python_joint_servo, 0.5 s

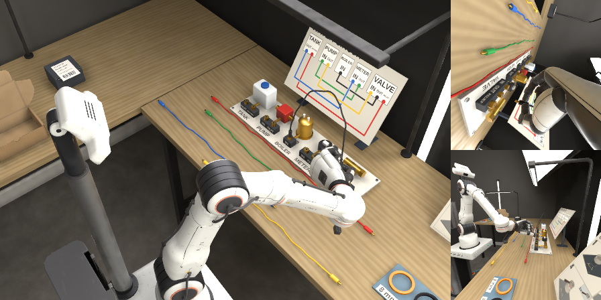R joints 18 16 115 -72 -76 -3, 695 40 126, 90 23 -38, -26 96 -4, 0, tips 24 51 155, 30 76 157, 9 63 94, -14 59 84, -30 58 76. Torso joints 429. Base. Camera -172 -608 1373, 36 55 -75, 81 -58 -3
arm.servo_j([0.315, 0.275, 2.004, -1.259, -1.326, -0.058])
arm.gripper.move(0.000)
arm.move_thumb(0.024, 0.051, 0.155)
arm.move_index(0.030, 0.076, 0.157)
arm.move_middle(0.009, 0.063, 0.094)
arm.move_ring(-0.014, 0.059, 0.084)
arm.move_little(-0.030, 0.058, 0.076)
torso.move(0.429)
base.move(0.000, 0.000, 0.000)

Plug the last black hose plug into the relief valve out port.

arm.servo_j([0.294, 0.366, 2.011, -1.160, -1.309, -0.138])
arm.move_thumb(0.027, 0.069, 0.145)
arm.move_index(0.030, 0.059, 0.145)
arm.move_middle(0.009, 0.064, 0.091)
arm.move_ring(-0.014, 0.060, 0.081)
arm.move_little(-0.030, 0.059, 0.074)
